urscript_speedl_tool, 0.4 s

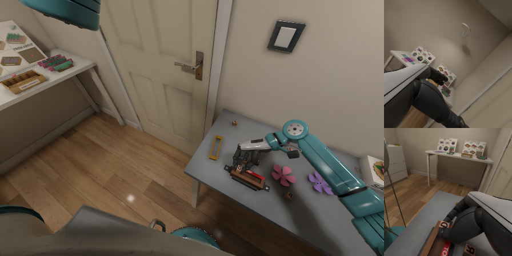R 185 510 228, -28 83 -48, -86 1 51, 3, tips 15 35 124, 16 61 125, 7 45 63. L -253 19 390, -9 10 99, 100 0 9, 96, tips 15 12 123, 21 -106 124, 4 -106 125. Base. Camera 561, 0 77 64, 100 0 0

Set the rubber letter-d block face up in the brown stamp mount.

speedl(in_tool([-0.006, 0.007, 0.012, -0.01, 0.00, 0.02]), a=5) # right
rq_move(255) # right
set_thumb([0.000, 0.000, 0.000]) # right
set_index([0.000, 0.000, 0.000]) # right
set_middle([0.000, 0.000, 0.000]) # right
speedl(in_tool([0.000, 0.000, 0.000, 0.00, 0.00, 0.00]), a=5) # left
rq_move(0) # left
set_thumb([0.000, 0.000, 0.000]) # left
set_index([0.000, 0.000, 0.000]) # left
set_middle([0.000, 0.000, 0.000]) # left
set_base([0.000, 0.000, 0.000])
